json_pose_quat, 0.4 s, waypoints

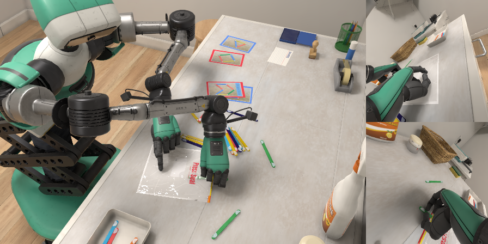R 710 -131 -1, 0 0 -100, 42 -91 0, 0, tips 18 35 106, 19 55 108, 6 44 67, -10 42 59, -21 41 54. L 521 -104 -6, 13 -20 -97, -55 80 -24, 0, tips 32 -78 94, 29 -110 121, 6 -40 64, -10 -38 58, -22 -38 55. Camera 856 -777 821, -27 68 -68, 92 39 2
{"right": {"position": [0.710, -0.131, -0.001], "rotation": [0.000, -0.977, -0.213, -0.002], "gripper": 0.000, "thumb": [0.018, 0.035, 0.106], "index": [0.019, 0.055, 0.108], "middle": [0.006, 0.044, 0.067], "ring": [-0.010, 0.042, 0.059], "little": [-0.021, 0.041, 0.054]}, "left": {"position": [0.521, -0.104, -0.006], "rotation": [0.031, -0.297, 0.947, -0.116], "gripper": 0.000, "thumb": [0.032, -0.078, 0.094], "index": [0.029, -0.110, 0.121], "middle": [0.006, -0.040, 0.064], "ring": [-0.010, -0.038, 0.058], "little": [-0.022, -0.038, 0.055]}}

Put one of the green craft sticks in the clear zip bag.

{"right": {"position": [0.711, -0.131, 0.001], "rotation": [0.000, -0.977, -0.213, -0.003], "gripper": 0.001, "thumb": [0.018, 0.033, 0.107], "index": [0.019, 0.057, 0.108]}, "left": {"position": [0.521, -0.104, -0.007], "rotation": [0.031, -0.296, 0.948, -0.114], "index": [0.029, -0.108, 0.123], "middle": [0.005, -0.041, 0.064], "little": [-0.022, -0.038, 0.056]}}
